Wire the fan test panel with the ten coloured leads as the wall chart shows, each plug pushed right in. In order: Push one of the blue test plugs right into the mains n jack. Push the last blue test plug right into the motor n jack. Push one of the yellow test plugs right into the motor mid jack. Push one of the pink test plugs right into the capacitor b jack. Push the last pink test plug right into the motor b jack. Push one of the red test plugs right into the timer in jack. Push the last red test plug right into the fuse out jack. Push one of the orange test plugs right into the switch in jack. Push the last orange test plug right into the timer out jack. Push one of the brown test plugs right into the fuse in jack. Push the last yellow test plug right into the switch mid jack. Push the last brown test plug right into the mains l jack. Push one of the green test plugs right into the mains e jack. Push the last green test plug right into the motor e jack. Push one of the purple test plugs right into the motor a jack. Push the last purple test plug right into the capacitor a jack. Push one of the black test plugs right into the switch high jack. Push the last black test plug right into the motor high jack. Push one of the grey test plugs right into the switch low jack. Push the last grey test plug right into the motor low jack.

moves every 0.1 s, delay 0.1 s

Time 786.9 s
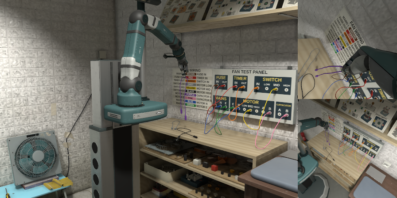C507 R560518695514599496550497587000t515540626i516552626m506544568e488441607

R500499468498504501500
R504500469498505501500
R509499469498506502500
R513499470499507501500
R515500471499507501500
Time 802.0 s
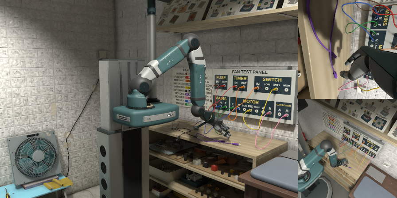C507 R611598612565568467548496588013t515527624i515566625m506544574e555473599

R510506489494499494500
R505503494
hold
hold
hold
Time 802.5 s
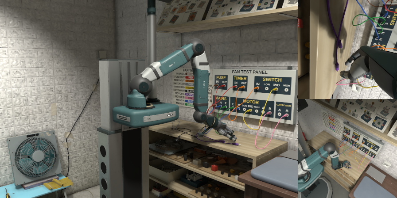C507 R616600607572559463546500589013t515527624i515566625m506544574e560478598

R502508499
R504515498
R503516499
R501514500500500500500
R500508500
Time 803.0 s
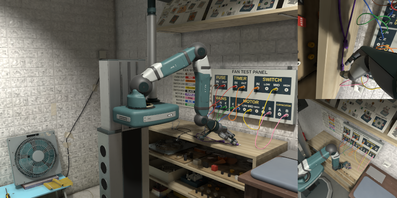C507 R618606607571559462547500588013t515527624i515566625m506544574e562483598

hold
hold
Rt501506500i500496500
hold
Ri500496500
Rt501505500i501495500
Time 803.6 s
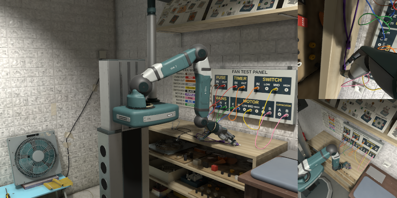C507 R618607607572559462547500588008t514531625i515564625m506544574e564485598

Rt501505500i501495500
Rt501505500i501494500
Rt501505500i501493500
Rt500505500i501493500
Rt501504499i501494498
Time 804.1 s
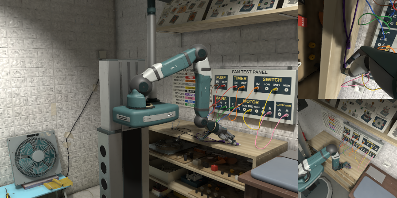C507 R618607607572559462547500589001t515536625i515561627m506544574e563485598

Rt501509497i502489496m500500498
Rt502514494i503484493m500500497
Rt502515494i503484494m500500497
Rt502516494i503483494m500500497
Rm500500497
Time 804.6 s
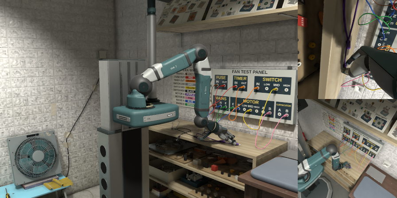C507 R618607607572559462547500588000t515538624i516559626m506544572e564485598

Rm500500497
Rm500500497
hold
R499498500m500500497
R498493500
R497487501t501513496i502486495m500500497
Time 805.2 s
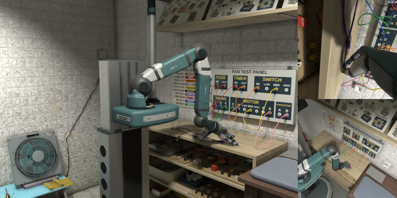C507 R617607607572559462547500589000t515537624i516559626m506544567e563485598

R498483501t501509498i502490497m500500497
R499486500t501507498i501492498
R499493500t501508498m500500499
R500498500
Rm500500501
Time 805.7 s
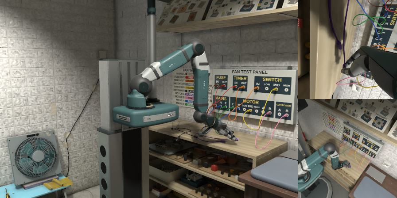C507 R617601607572559463546500589000t515537625i516559626m506544563e560478598

hold
hold
hold
hold
hold
R500497499496498500500
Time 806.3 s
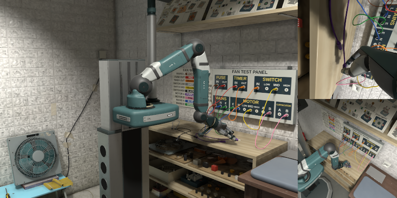C507 R617601607572559463546500589000t515537625i516559626m507544564e560478598

R500493499492496500500
R499490499489494501500
R499489499487492501500
R500489499486492501500
R500488499486492501500
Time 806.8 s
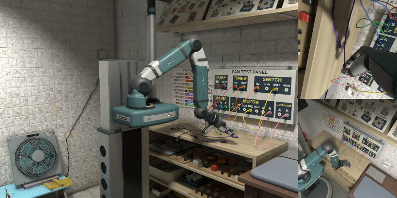C507 R617596606575553460537517591000t515537625i516559626m507544564e557474597

R500488498486491501500
R500488498486491501500
R500488498487491501500
R500488498487491501500
R500488498487491501500
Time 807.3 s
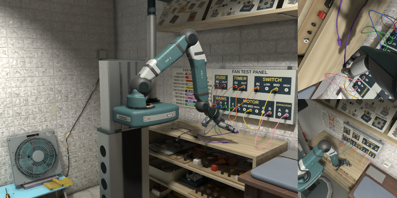C507 R617589606581544461521541589000t515537625i516559626m507544564e551466596

R501489498488491502500
R502489499488491501500
R504488499488490501500
R506488500488490501500
R508488501488490501500
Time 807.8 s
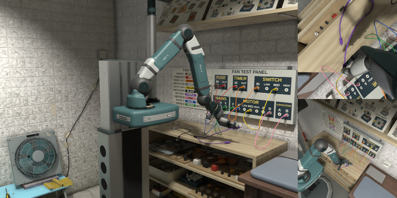C507 R618583606587537466505561579000t515537625i516559626m507544564e545461594

R511488502488490500500
R513488503488489500500
R515488504488489500500
R515487505489489500500
R516487505489489500500
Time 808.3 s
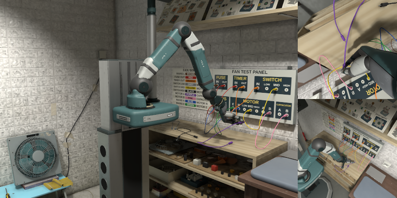C507 R625576608592531477490577563000t515537625i516559626m507544564e542458593

R516487504488489500500
R516488504489489500500
R517488505489488500500
R520488507489488500500
R523489509490489500500
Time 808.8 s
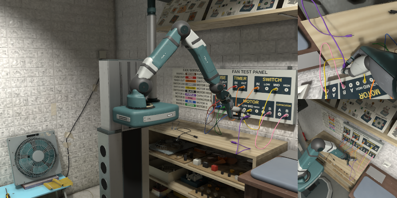C507 R635569611596527492478589541000t515537625i516559626m507544564e541457593

R528493516493491500500
R533498524496493500500
R534503529498495499500
R532505530500496499500
R526504528500497500500t501510497i502489497m500500499
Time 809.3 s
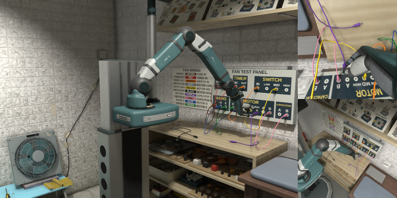C507 R651568623596527503474592529000t515537625i516559626m507544564e547463596

R520503524500498500500t501512496i502488496
R514502518500498499500t501510497i502489497m500501499
R508501512t501509497i501491497
R503500505
R500500501500500500500m500500501
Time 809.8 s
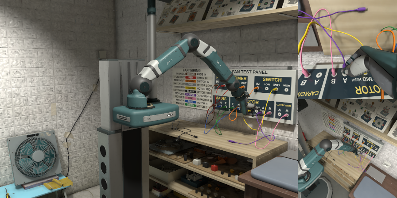C507 R660569633596527507473592528000t515537625i516559626m507545563e553471601

hold
hold
R500499500
R500499500
hold
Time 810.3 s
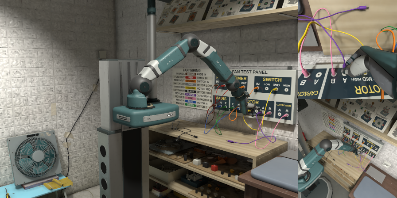C507 R660569633596527507473592528000t515537625i516559626m507545564e553471601

hold
hold
hold
hold
R500500500
R500500501499499500500
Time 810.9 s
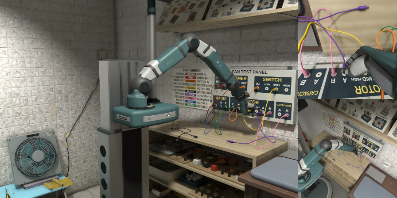C507 R660569633596527507473592528000t515537625i516559626m507545564e553471601

R501500502498498500500
R502500502498498500500
R502500501
R501500501
hold
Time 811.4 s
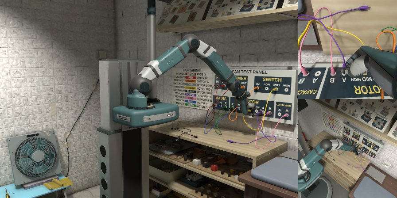C507 R661569634596527509472593525000t515537625i516559626m507545564e554472602

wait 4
R501499499
R501499500
hold
hold
hold
